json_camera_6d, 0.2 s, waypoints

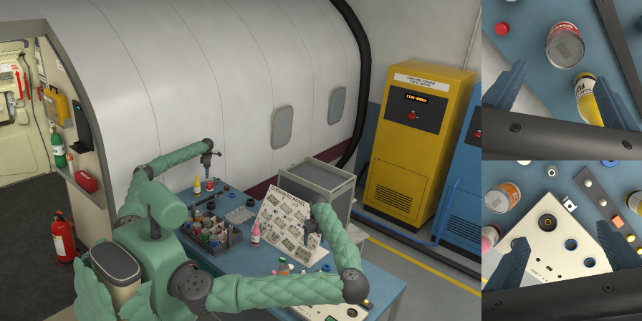R 348 385 1910, -3 89 46, 96 -9 25, 76. L -224 84 2692, -3 89 46, 4 46 -89, 76. Base. Camera 1447, 3 -89 -46
{"right": {"position": [0.348, 0.385, 1.910], "rotation": [-0.262, -0.452, 0.853, 0.965, -0.094, 0.246], "gripper": 0.076}, "left": {"position": [-0.224, 0.084, 2.692], "rotation": [0.999, 0.008, 0.049, 0.040, 0.458, -0.888], "gripper": 0.076}, "base": [0.000, 0.000, 0.000]}

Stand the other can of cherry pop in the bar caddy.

{"right": {"position": [0.348, 0.385, 1.909], "rotation": [-0.262, -0.453, 0.852, 0.965, -0.093, 0.246], "gripper": 0.076}, "left": {"position": [-0.219, 0.095, 2.697], "rotation": [0.999, 0.008, 0.049, 0.040, 0.458, -0.888], "gripper": 0.076}, "base": [0.000, 0.000, 0.000]}
